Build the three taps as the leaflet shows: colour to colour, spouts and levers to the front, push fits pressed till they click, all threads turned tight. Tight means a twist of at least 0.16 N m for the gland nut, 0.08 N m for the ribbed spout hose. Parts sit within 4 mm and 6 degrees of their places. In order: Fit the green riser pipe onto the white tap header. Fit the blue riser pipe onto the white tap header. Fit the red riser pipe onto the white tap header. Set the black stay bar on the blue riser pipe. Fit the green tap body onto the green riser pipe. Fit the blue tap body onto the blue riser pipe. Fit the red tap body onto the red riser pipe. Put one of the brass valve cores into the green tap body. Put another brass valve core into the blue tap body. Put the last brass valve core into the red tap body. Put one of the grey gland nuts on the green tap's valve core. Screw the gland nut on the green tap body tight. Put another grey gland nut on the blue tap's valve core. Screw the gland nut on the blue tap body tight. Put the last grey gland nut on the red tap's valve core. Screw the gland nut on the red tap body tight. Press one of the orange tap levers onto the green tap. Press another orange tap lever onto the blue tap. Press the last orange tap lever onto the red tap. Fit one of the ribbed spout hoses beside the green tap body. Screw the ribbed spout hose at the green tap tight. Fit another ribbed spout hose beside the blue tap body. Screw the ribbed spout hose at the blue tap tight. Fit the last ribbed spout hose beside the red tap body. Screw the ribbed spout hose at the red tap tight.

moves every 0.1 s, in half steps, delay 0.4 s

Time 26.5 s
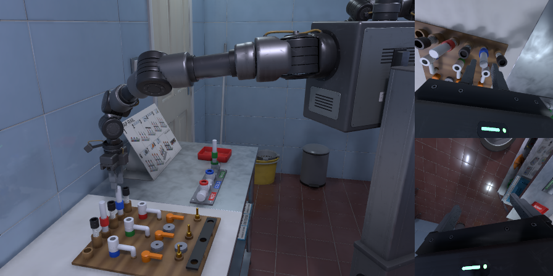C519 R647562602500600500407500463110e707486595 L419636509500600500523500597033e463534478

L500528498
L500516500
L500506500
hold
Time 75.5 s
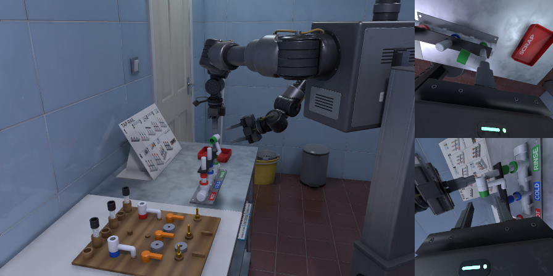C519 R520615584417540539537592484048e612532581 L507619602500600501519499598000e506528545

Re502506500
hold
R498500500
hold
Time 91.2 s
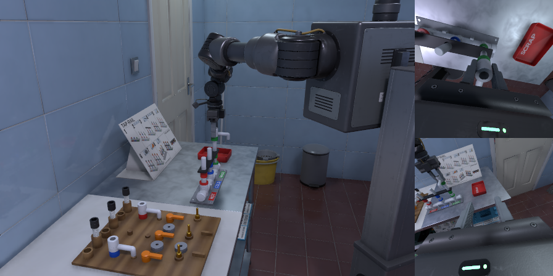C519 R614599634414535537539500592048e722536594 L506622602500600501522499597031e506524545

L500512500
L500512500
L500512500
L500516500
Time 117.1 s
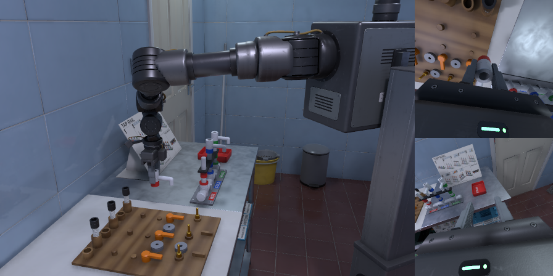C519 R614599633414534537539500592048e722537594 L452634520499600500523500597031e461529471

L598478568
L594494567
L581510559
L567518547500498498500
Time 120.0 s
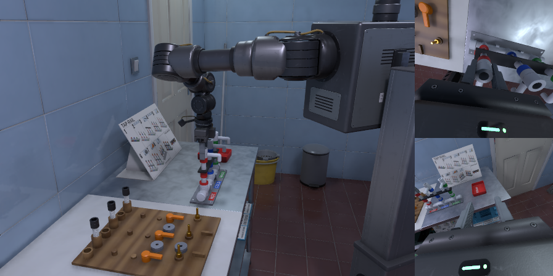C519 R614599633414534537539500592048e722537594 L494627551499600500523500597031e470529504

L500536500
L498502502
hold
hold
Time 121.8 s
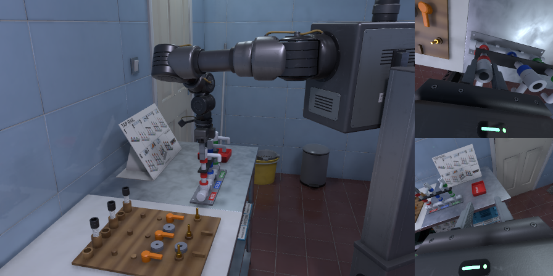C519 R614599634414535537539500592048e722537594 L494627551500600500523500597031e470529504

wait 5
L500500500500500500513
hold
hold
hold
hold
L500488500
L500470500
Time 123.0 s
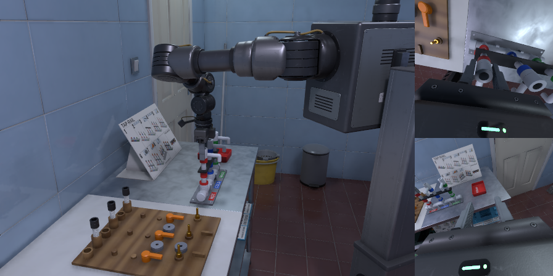C519 R614599634414535537539500592048e722537594 L494627551500600500523500597035e470529503

L500448500
Re500500500 L500430500e495454493
L499416494e494434489
L499408485e497424485
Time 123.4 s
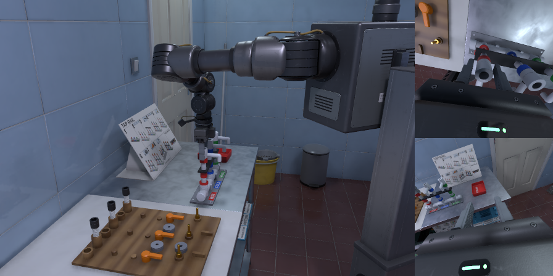C519 R614599634414535537539500592048e722537594 L494626551499600500523500597044e469529503

L498426473e492434472
L496458460e493460468
L494498443
L491538430
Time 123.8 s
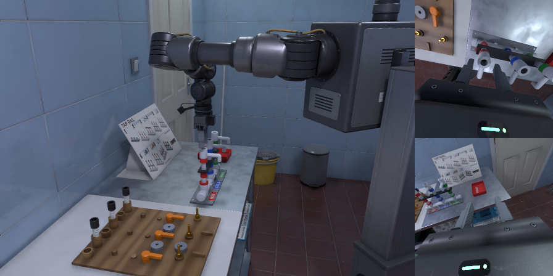C519 R614599634414534537539500592048e722537594 L494611550499600501523500597044e468520502

L489572418
L489598412
L489610410
L489612410
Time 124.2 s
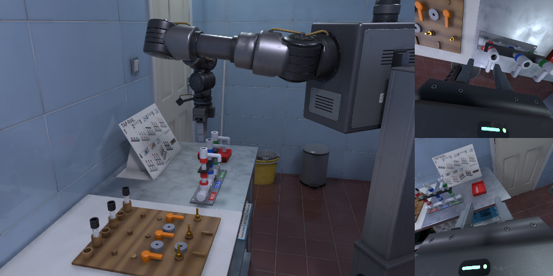C519 R614599633414534537539500592048e722537594 L494604544499600501523500597044e467512495

L490608416
L489608418
L491598430
L492582443
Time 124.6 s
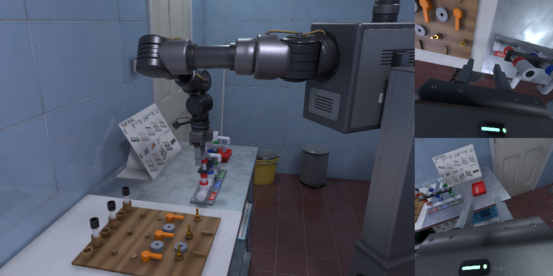C519 R614599633414535537539500592048e722537594 L491624525500600500523500597044e463522483

L495562458
L498544473
L501524488e503518488
L499510496
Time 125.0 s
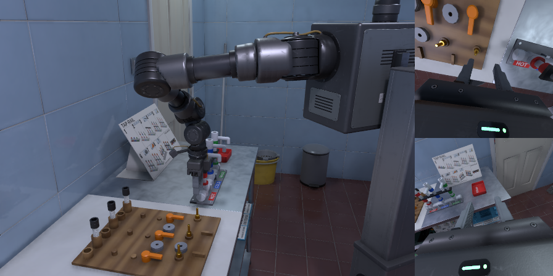C519 R614599633414535537539500592048e722537594 L489644510500600500523500597044e462534473

hold
hold
hold
L502506500500500500480
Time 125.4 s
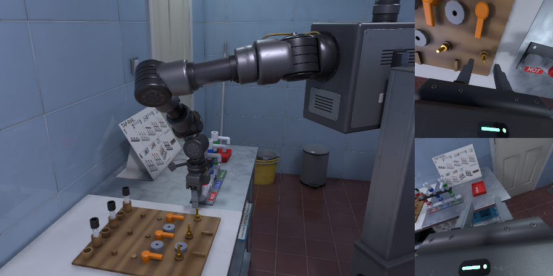C519 R614599634414535537539500592048e722537594 L489652505499600500523500597044e462539470

L502514500
L500524500
L500528500
L500534500
L500532500500500498500
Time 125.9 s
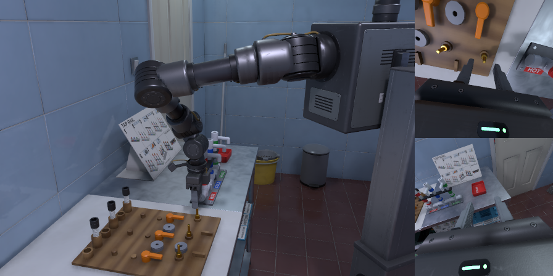C519 R614599634414535537539500592048e722537594 L489652505499600500523500597044e463539469

L500526500
L500518500
L500510500
L500504500
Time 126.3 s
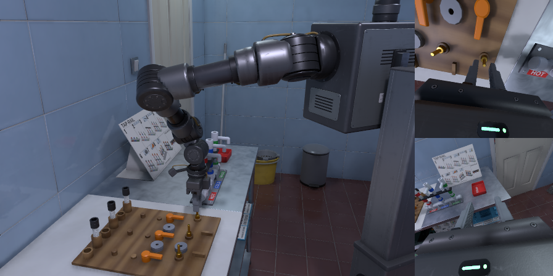C519 R614599633414535537539500592048e722537594 L489658505499600500523500597024e463543471

hold
hold
L500500500500500500476
hold
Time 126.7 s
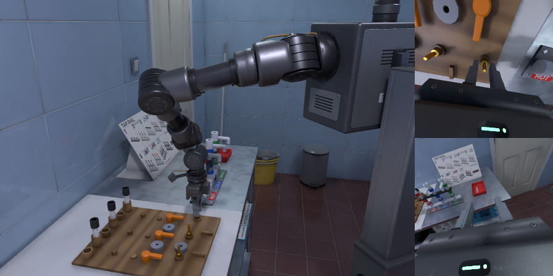C519 R614599634414535537539500592048e722537594 L489662505500600500523500597024e464545472

hold
hold
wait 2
L500490500
L500474500
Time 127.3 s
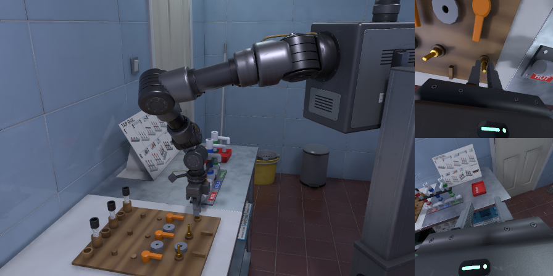C519 R614599634414535537539500592048e722537594 L489662505500600500523500597009e464545473

L500450500
L500428500
L502408502
L506388511
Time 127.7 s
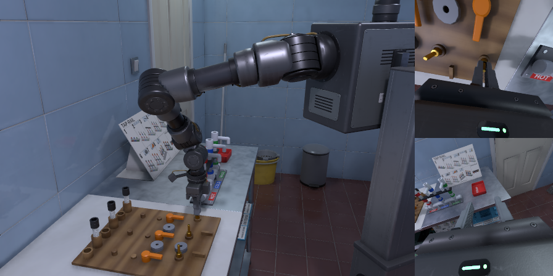C519 R614599634414535537539500592048e722537594 L489662505500600500523500597006e464545472

L513380523e495444497
L520384539
L529394555
L537408574
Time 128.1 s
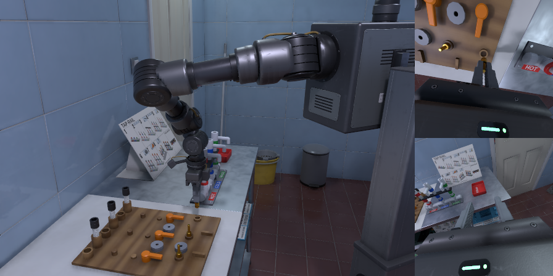C519 R614599633414534537539500592048e722537594 L489646506500600501523499597006e462538467

L548420592
L551434603
L554442610e530448627
L551448613e538442625
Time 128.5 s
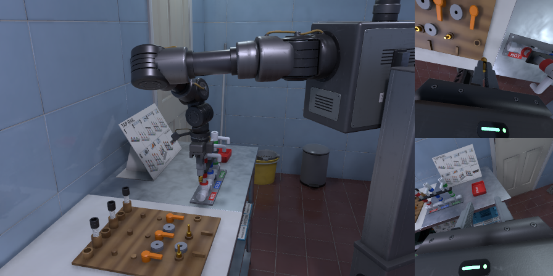C519 R614599633414534537539500592048e722537594 L492627512500600501523499597006e461528468

L548452617e544448616
L544458620e550462607
L535466622e559458603
L524472626e563462596
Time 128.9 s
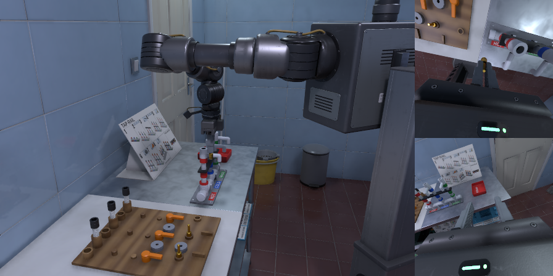C519 R614599634414535537539500592048e722537594 L502613531500600500523500597006e464521490

L513482630e566476590
L503494629
L490504629
L481514623
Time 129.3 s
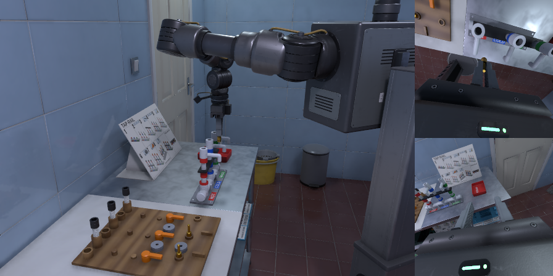C519 R614599633414535537539500592048e722537594 L511604557500600500523500597006e474511512

L479522608
L478524591
L483522568
L488516546
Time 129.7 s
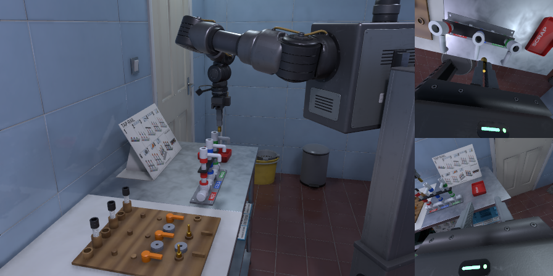C519 R614599634414535537539500592048e722537594 L511603583501600499523500597006e487509529

L491514525
L494506509
hold
hold
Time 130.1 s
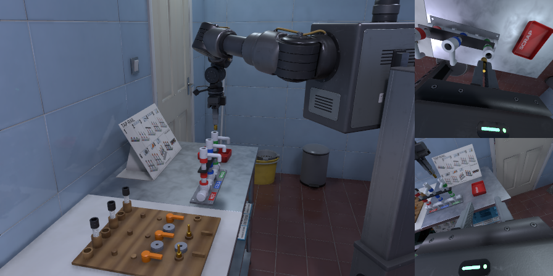C519 R614599634414535537539500592048e722537594 L507606599501600500523500597006e501515542

hold
L500500500
hold
hold
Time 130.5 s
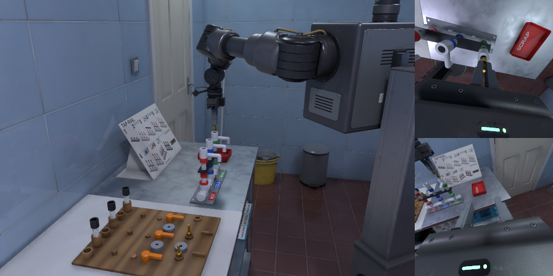C519 R614599634414535537539500592048e722537594 L506608602500600500523500597006e505517544

hold
L498502498
L498506498500500502500
L498512498
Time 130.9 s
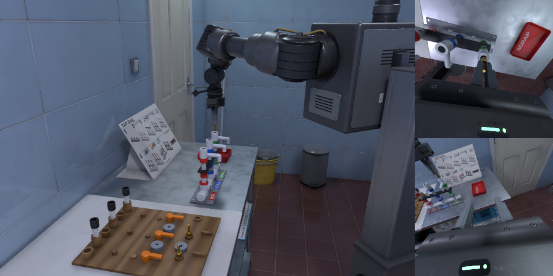C519 R614599634414535537539500592048e722537594 L506608602500600500523500597006e505517544

L500514498
L500512500
L500510500
L500512500
L500512500
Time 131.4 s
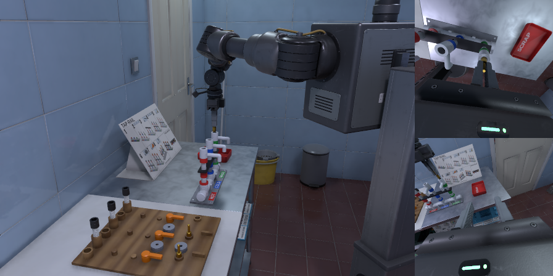C519 R614599634414535537539500592048e722537594 L506610602499600500523500597006e505517544

L500512500
L500512500
L500514500
L500514500
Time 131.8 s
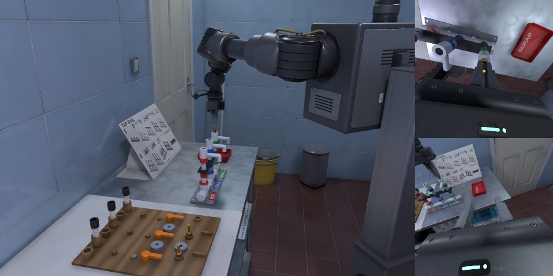C519 R614599634414534537539500592048e722537594 L506612602500600500523500597006e505519545

L500512500
L498510500
L498512498
L500514498
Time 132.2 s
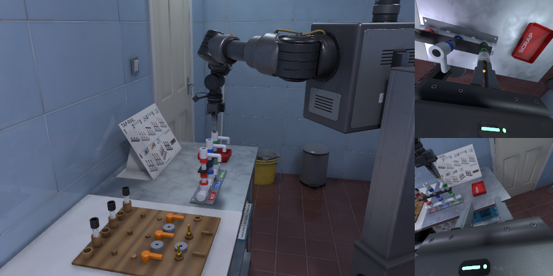C519 R614599634414535537539500592048e722537594 L506614602500600500523500597006e505521545

L498520498
L498502502500500500500
hold
hold
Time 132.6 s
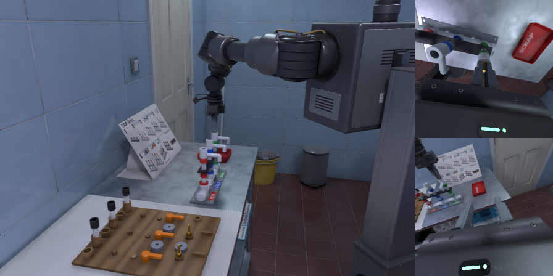C519 R614599633414534537539500592048e722537594 L506616602500600500523500597006e506522545

hold
hold
hold
L498502500500500500518
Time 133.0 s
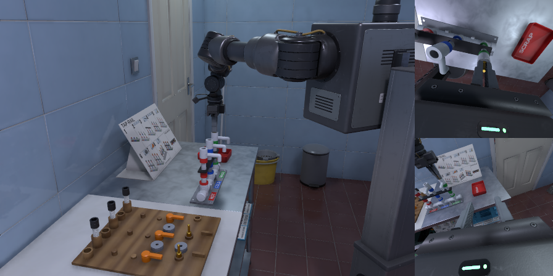C519 R614599634414535537539500592048e722537594 L506616602500600500523500597006e506522545

hold
L500502498
hold
hold
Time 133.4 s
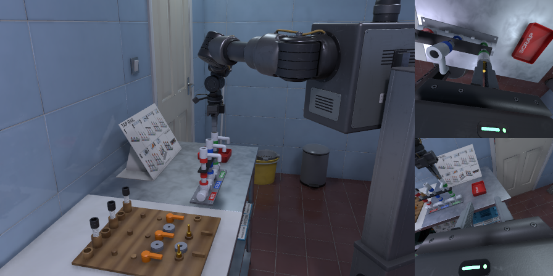C519 R614599633414534537539500592048e722537594 L506616602500600500523500597006e506522545

L500490500
L500478500
L499464494
L498456483
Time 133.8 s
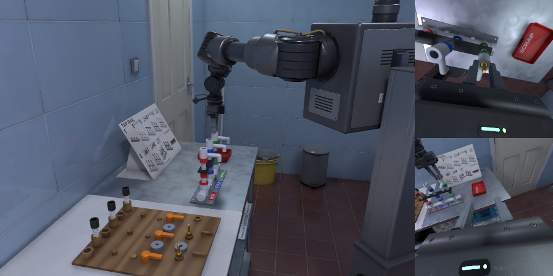C519 R614599634414535537539500592048e722537594 L506616602500600500523500597024e505522545

L491448465
L488444444
L482450420
L479464397
